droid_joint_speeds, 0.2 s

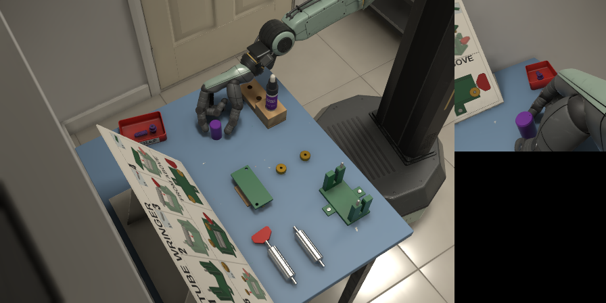R joints -8 6 74 11 -24 48, 686 146 30, 38 63 -68, 85 -52 0, 21, tips 20 28 148, 20 84 150, 8 52 89, -13 48 79. Torso joints 832. Base. Camera 900 868 1036, -17 -53 -83, -93 37 -4

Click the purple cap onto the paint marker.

[-0.01, 0.01, -0.02, -0.02, 0.01, 0.02, 0.80, 0.000, 0.000, 0.000, 0.000, 0.000, 0.000, 0.000, 0.000, 0.000, 0.000, 0.001, 0.005, 0.000, 0.000, 0.000, 0.00]
